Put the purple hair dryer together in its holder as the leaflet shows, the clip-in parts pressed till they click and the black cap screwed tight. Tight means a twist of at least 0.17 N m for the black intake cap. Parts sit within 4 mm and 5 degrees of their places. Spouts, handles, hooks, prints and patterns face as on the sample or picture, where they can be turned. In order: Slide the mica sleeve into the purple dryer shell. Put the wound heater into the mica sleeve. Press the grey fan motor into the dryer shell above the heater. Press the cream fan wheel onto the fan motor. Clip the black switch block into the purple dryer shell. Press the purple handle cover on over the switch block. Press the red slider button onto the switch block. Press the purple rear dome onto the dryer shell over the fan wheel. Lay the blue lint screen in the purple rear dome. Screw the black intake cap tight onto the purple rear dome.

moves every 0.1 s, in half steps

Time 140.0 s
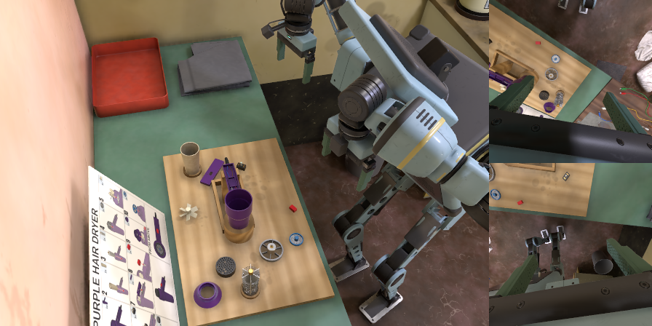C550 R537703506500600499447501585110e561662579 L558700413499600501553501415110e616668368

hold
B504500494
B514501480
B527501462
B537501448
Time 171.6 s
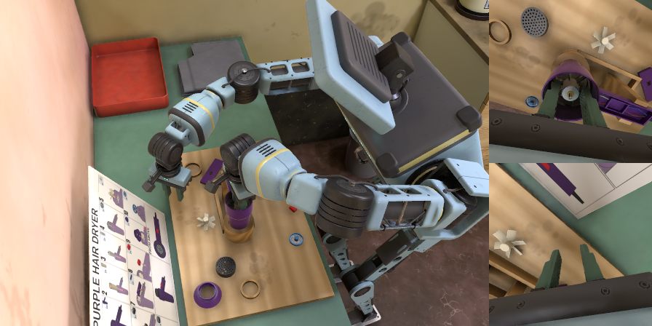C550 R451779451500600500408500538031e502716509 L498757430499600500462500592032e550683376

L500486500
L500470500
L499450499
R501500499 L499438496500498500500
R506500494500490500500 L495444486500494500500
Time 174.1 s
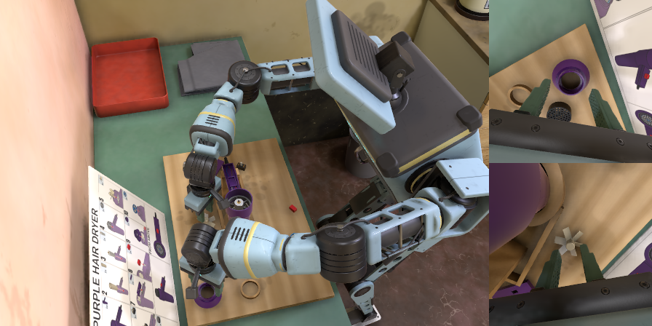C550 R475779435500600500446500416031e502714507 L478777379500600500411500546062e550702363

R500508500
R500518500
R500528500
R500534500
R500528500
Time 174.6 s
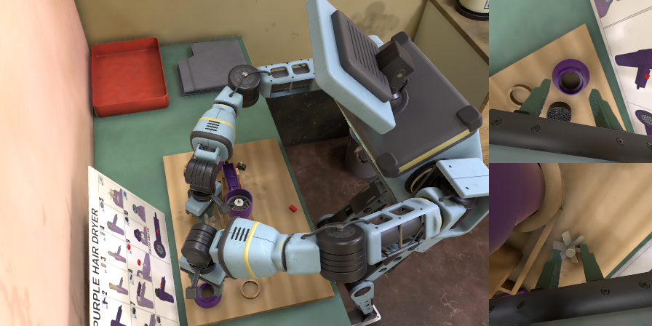C550 R475785435500600500446500416031e502718507 L478777379500600500411500546062e550702363

R500518500501500499500
R500508500
hold
R500500500
R500498500500500500482
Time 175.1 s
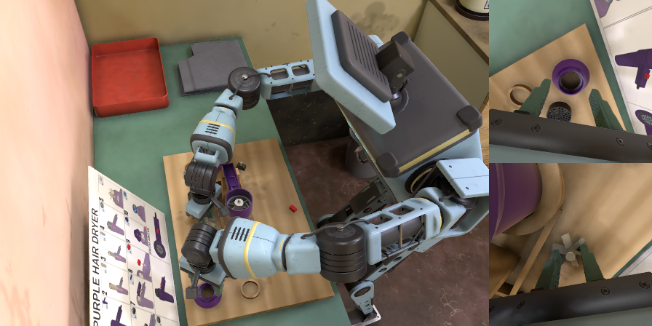C550 R475787435500600500446500416031e502719506 L478777379500600500411500546062e550702363

hold
hold
hold
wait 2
R500486500
R500468500
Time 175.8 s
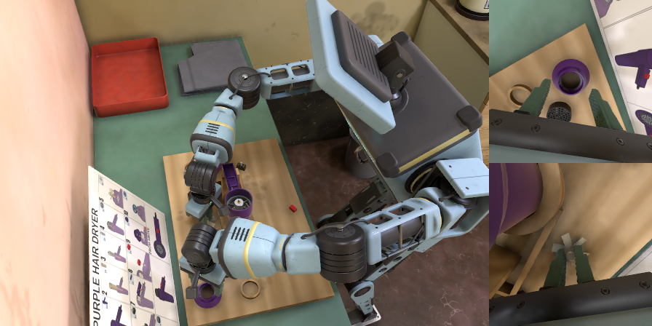C550 R475785435500600500446501416015e502719506 L478777379500600500411500546062e550702363

R499438499e501462507
R499416499e503450506
R500398500e504446504
R504392499e507446504
R510392496500498500500e508446500
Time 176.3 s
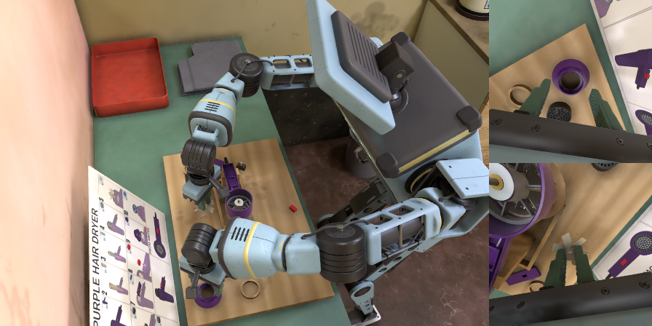C550 R475763435500600500446500416015e503706507 L478777379500600500411500546062e550702363

R517394495500496500500e511446497
R533404490500492500500e513446496
R550422488500488500492
R560448484500484500492
R565482484500482497492
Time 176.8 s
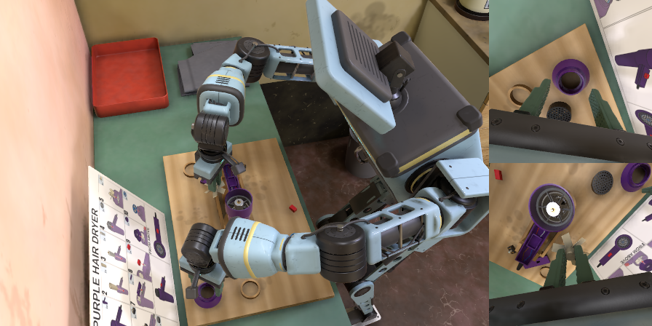C550 R486740432499600500455500411015e506694507 L478777379500600500411500546062e550702363

R565504484500482497500
R561516485500484500500
R541522491500488500500
R518520496e500500500
R504512499
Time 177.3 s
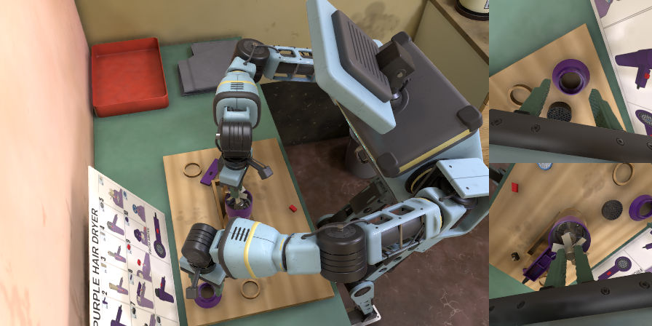C550 R498744429500600500466500406015e506695506 L478777379500600500411500546062e550702363

hold
hold
hold
R504506499500498500500
R507512499
R509514497
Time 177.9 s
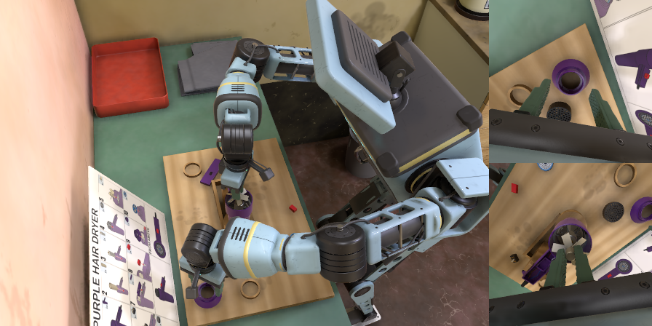C550 R499745429500600500466500406015e506695506 L478777379500600500411500546062e550702363

R506512497
R504512499
R501512499
R500516500
R500520500
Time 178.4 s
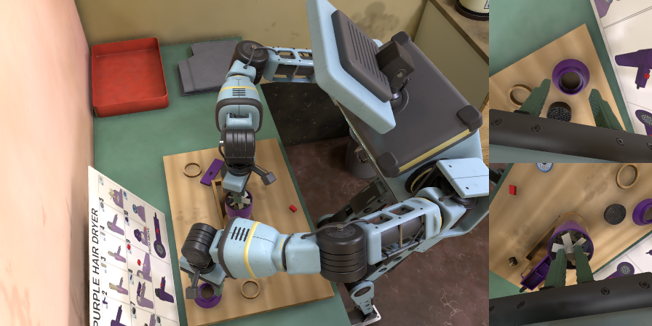C550 R500748429500600500466500406015e505696506 L478777379500600500411500546062e550702363

R501528501
R500528500
R501530499
R501536499
R501538499
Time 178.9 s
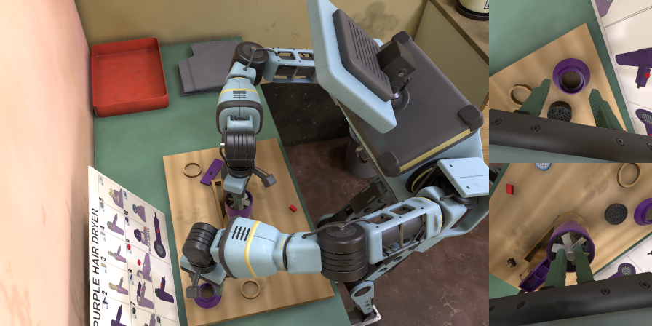C550 R500750429499600500466499406015e505698506 L478777379500600500411500546062e550702363

hold
hold
R500520500
R500504500500500500511
R500502500
hold
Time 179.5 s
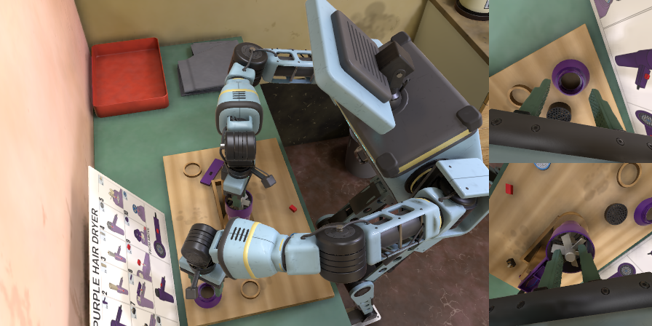C550 R500750429499600500466499406026e505698506 L477777379500600500411500546062e550702363

hold
R500498500
hold
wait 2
R500486500
R500470500
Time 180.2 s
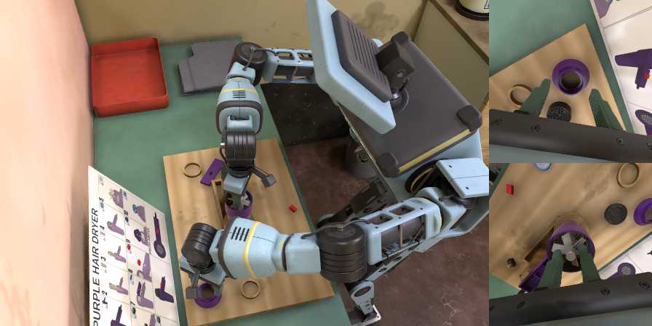C550 R500749429499600500466499406026e505698506 L478777379500600500411500546062e550702363

R500452503e508470503
R500446511500500500495 L500500500
R500462537
R501488564
R500512586500502497500
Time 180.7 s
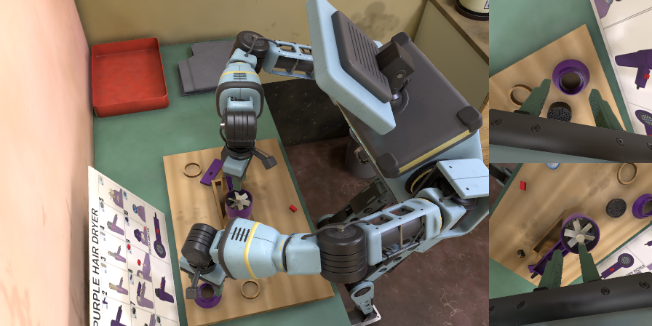C550 R500740436499600499466499406026e505693514 L478777379500600500411500546062e550702363

R502524599500504497500e492508597
R502530605
R503532603501502499500
R502540602501504499500
R500544598e514526595
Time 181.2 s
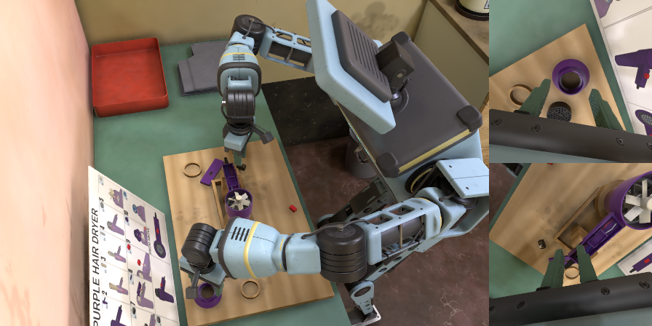C550 R500748464499600499463499407021e505698541 L478777379500600500411500546062e550702363

R502552593501502499500e520526592
R503562589
R502574579501502499500
R501580564
R501576544
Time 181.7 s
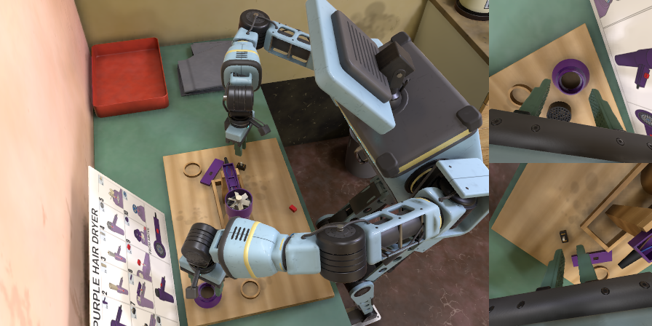C550 R500765486500600500461500408021e510708563 L478777379500600500411500546062e550702363

R503566525
R503550511e503516509
R500530503
R499514501
hold
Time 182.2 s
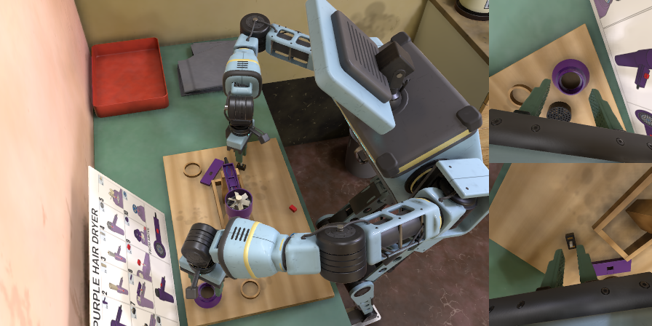C550 R500777489500600500461500408021e511712565 L478777379500600500411500546062e550702363

R500500500
hold
hold
R500508497
R500518497
R501530499500502500500
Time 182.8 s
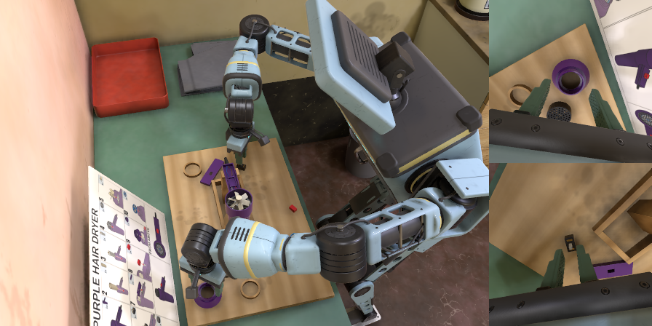C550 R500779489500600500461500408021e511713565 L478777379500600500411500546062e550702363

R501534499
R501528499
R500518500
R500508500
hold
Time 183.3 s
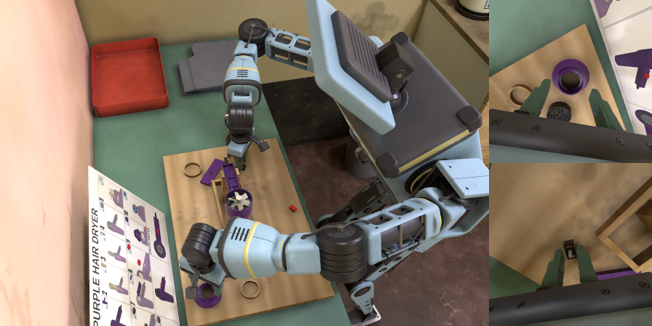C550 R500785489500600500460500408021e511716564 L478777379500600500411500546062e550702363

hold
R500500500500500500486
hold
hold
hold
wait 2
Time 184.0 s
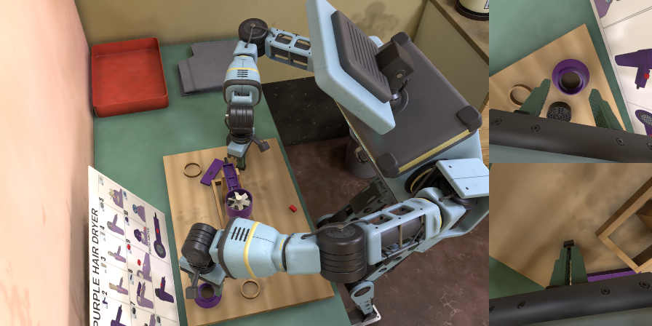C550 R500785489500600500460500408005e511716564 L478777379500600500411500546062e550702363

R500486500
R500466500
R499436499
R499410496500502500500e503456497
R496396484500510500500e497448489
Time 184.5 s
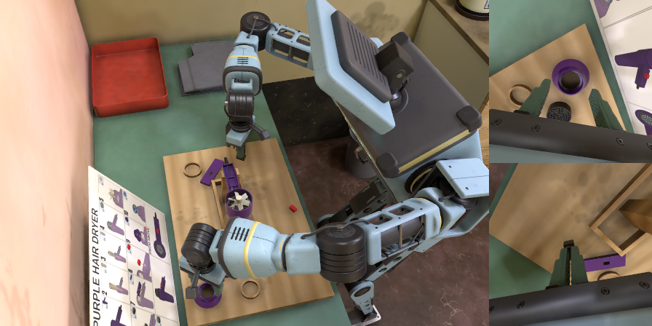C550 R500769488499600500459500409005e511711565 L478777379500600500411500546062e550702363

R493396470500520500500e493450473
R489406449501536499500e484450449
R488420431501550499500e480448430
R487436418500558500500
R485450411499562501500
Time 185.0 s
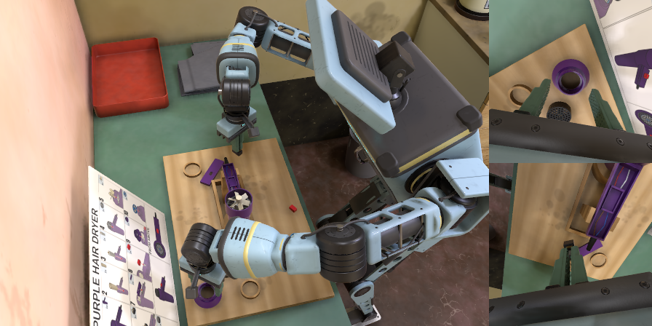C550 R498747471500600500426500433005e507697550 L478777379500600500411500546062e550702363

R485470414500562500500
R485480414501562501500
R487496426500554503500e494484425
R491510442499542501500e498490443
R495520466499526501500
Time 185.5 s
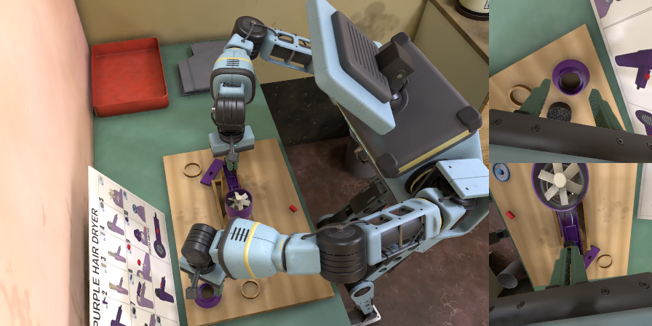C550 R495745452501600500403501474005e505692530 L478777379500600500411500546062e550702363

R497522486
R499516499500502500500
R500506500
hold
hold
R500506497
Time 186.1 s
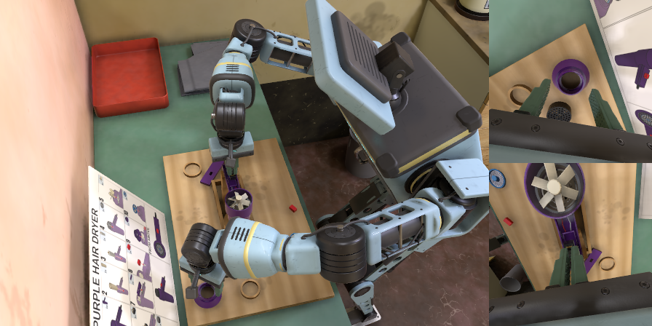C550 R495748451500600500403500477005e504694528 L478777379500600500411500546062e550702363

R500512494
R500514494
R500512494
R500512494
R500510494
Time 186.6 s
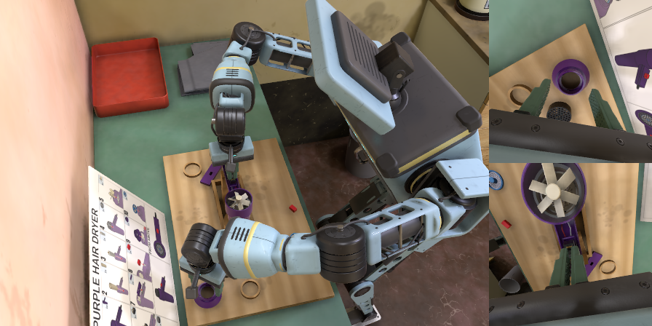C550 R495751449500600500403500477005e504695526 L478777379500600500411500546062e550702363

R500508497
R500508500
hold
R500506500500500500500
hold
hold
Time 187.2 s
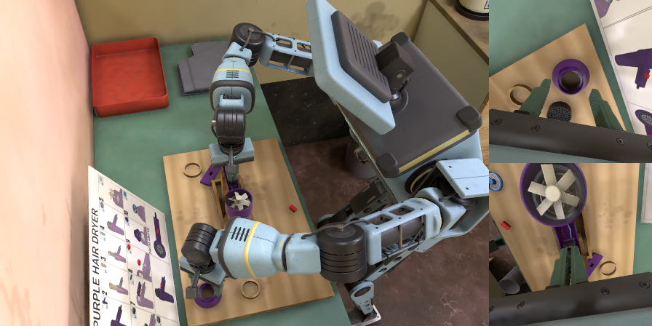C550 R495752449500600500403500477005e503696526 L478777379500600500411500546062e550702363

R501504501
R501500501
hold
R501500499
R499500499
R496500499
R496500501
